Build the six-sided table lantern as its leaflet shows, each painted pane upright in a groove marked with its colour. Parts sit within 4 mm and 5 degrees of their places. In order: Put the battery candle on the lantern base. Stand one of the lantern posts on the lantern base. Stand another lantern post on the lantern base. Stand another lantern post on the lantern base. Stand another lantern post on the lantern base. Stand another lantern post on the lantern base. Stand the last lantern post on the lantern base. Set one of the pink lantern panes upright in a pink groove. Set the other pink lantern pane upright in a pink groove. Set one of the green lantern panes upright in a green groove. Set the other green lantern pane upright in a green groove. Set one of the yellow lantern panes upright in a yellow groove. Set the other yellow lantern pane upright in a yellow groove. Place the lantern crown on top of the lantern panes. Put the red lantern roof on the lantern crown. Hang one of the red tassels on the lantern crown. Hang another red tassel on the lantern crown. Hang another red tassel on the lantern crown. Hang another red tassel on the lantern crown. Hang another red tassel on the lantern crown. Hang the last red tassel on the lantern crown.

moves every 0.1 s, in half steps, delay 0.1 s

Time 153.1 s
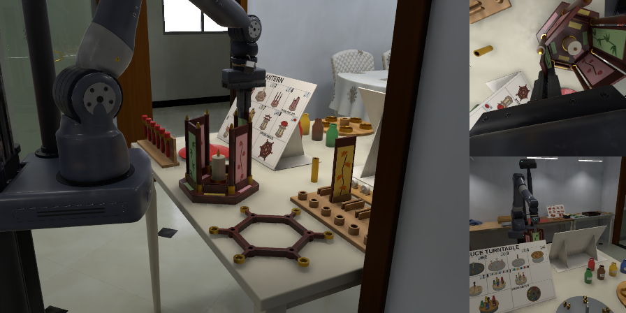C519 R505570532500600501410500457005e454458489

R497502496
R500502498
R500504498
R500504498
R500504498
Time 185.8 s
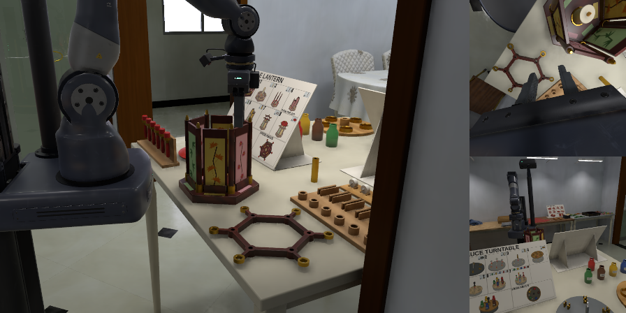C519 R506566490500600500508500600040e445452470

R567554441
R556564451
R547570459
R533566472
R519558482
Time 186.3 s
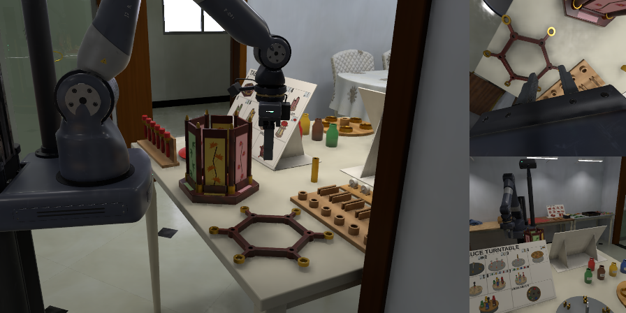C519 R520581478500600500508500600040e462458469

R506540491
R501524496
R500512500500498500500
hold
hold
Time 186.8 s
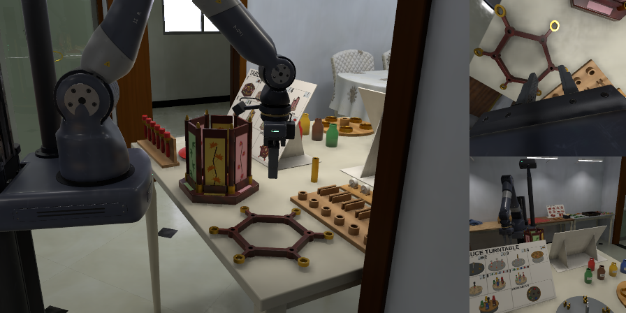C519 R522589477500600500507500600040e471463469

R498498498
hold
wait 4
R498512500
R498526500
R498548498
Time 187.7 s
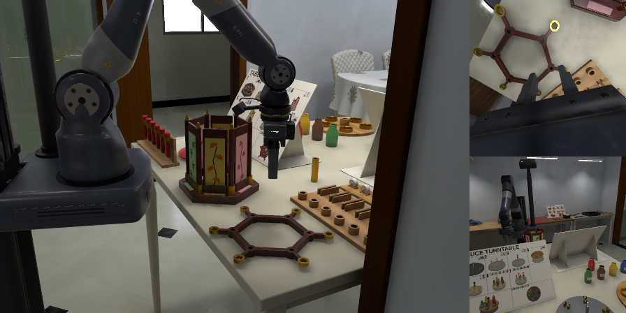C519 R521591477500600500507500600040e473464470

R498568498
R500576498500502500500
R500578498
R498574498
R498566498
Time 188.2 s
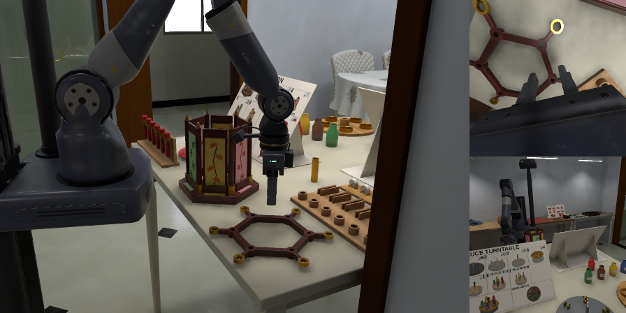C519 R521610476499600500508500600040e488476472

R500546500
R498528500
R498512500
R498502498
hold
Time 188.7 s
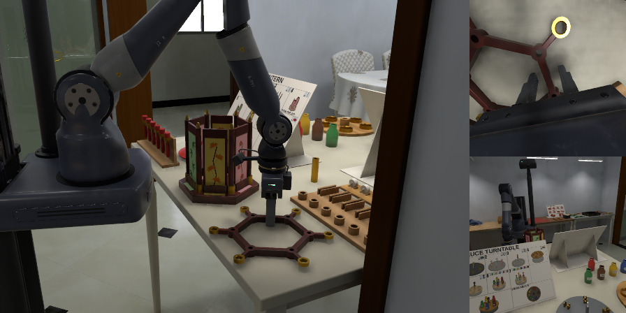C519 R521620476500600500508500600040e493481472

hold
R500498500500500500460
hold
hold
R498500498
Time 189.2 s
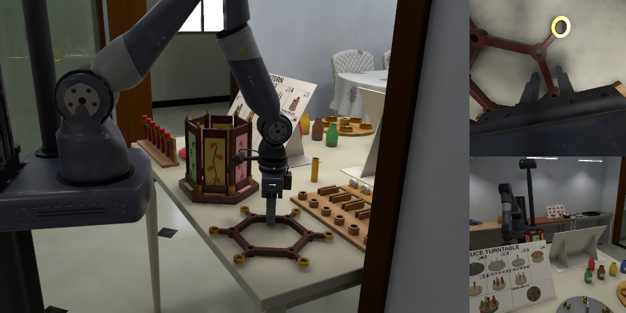C519 R521619476500600500508500600023e493481472

hold
hold
hold
hold
R498486498
R498470498
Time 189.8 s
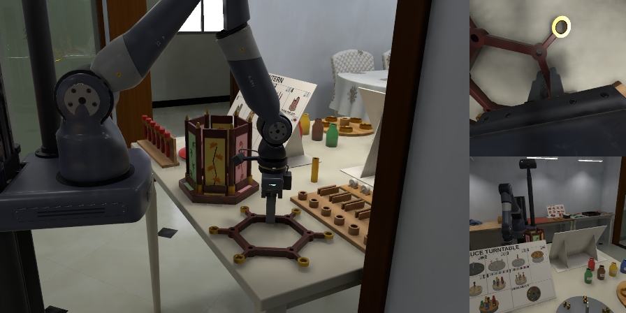C519 R521619476500600500508500600012e493481472

R498446500
R498424500
R498404500
R496394503
R494392511
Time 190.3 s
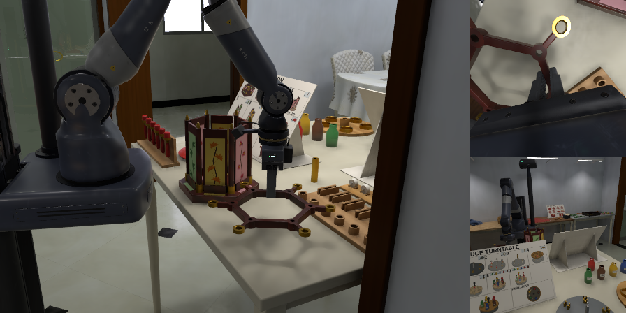C519 R521597477500600500508500600012e477466470

R489392518
R485396527
R482402536
R476406549
R470414560
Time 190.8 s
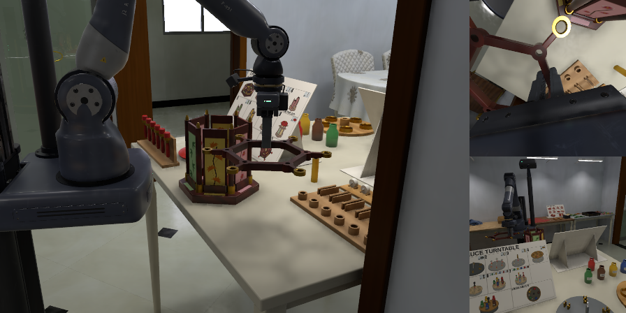C519 R516569486500600500508500600012e454455471

R466426569
R463438576
R461450584
R457464589
R454476596
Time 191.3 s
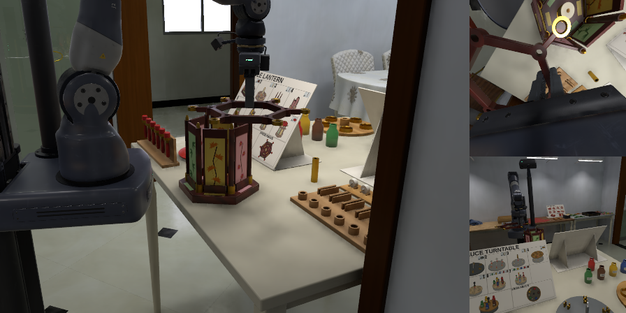C519 R507554505500600499508501600012e443452472

R455486598
R455498600
R455510598502502500500
R458522591
R462530580
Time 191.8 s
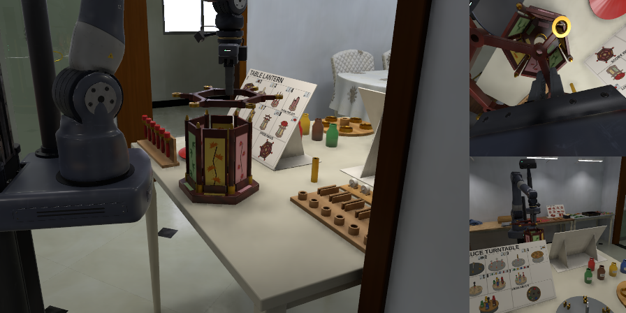C519 R494554534501600500509500600012e442453481

R472540558
R484542535
R493536516
R498524502
R500512498
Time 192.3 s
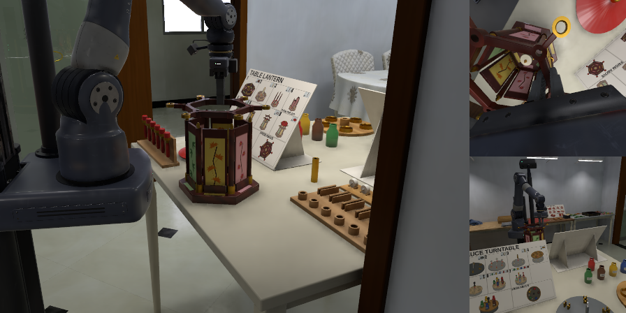C519 R489564543500600500509500600012e445456489

hold
hold
hold
R500500498498500500500
R500504498496500503500
R500508498496500503500
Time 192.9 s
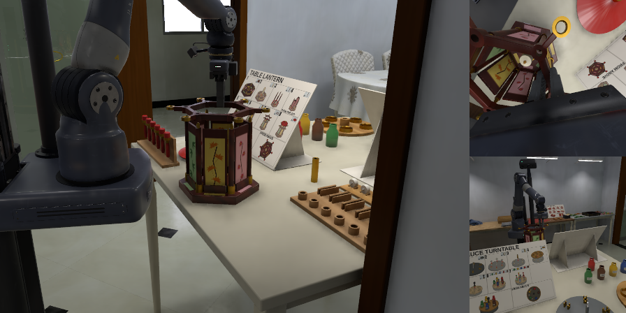C519 R490564543500600500509500600012e446456490

R502508498
R502508498
R499510496
R499508496
R500508498
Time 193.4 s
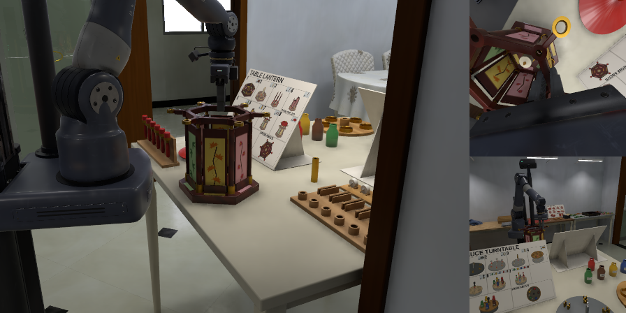C519 R490568543499600499509501600012e448457492

R500508498
R498508498
R499506496
R499502496
hold
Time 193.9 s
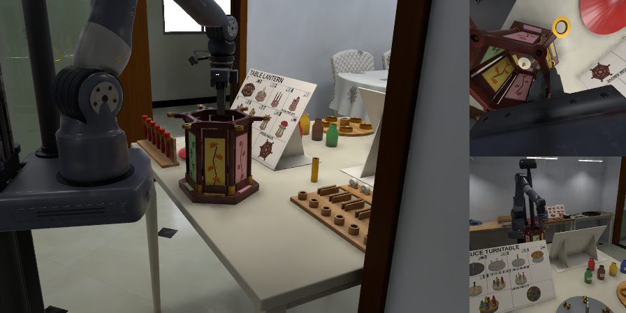C519 R490570543499600499509501600012e448458493

hold
R500500498500500500517
hold
hold
hold
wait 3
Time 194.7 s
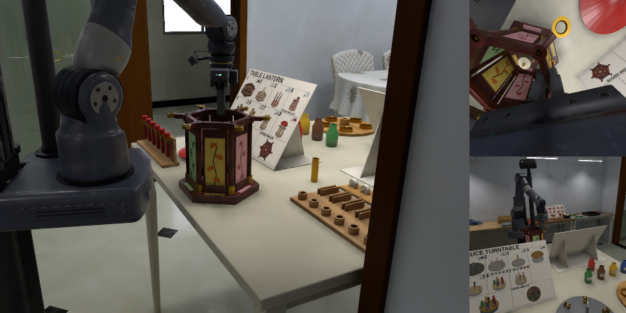C519 R490570543500600499509501600017e448458492

hold
hold
hold
R500488498
R498476498
R498458500
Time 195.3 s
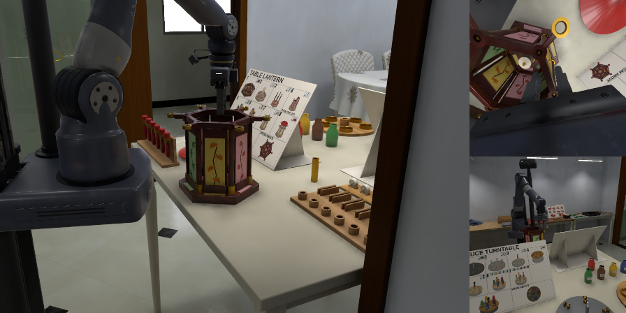C519 R490568543499600499509502600029e447457492

R497448509500500500503
R492452526
R486468545500500500509
R480488567
R476506582502500500509
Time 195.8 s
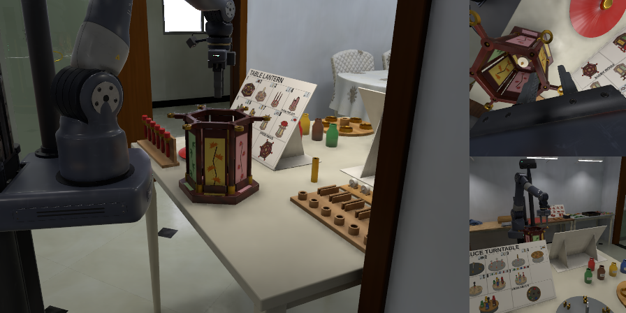C519 R487558553500600498509502600039e445457493

R475522588
R475532588502500500505
R475540586
R477544584
R478550581
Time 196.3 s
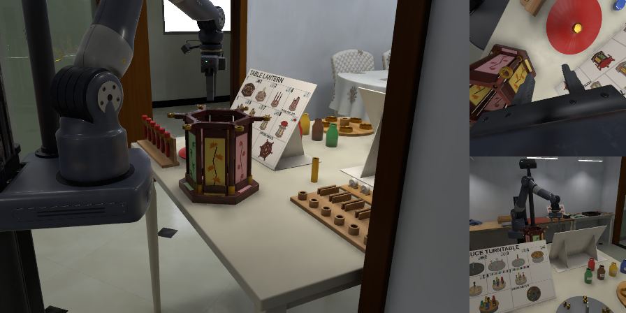C519 R480567577500600499509501600053e448467511

R477552577
R479556573
R480558567
R485552552
R490544534
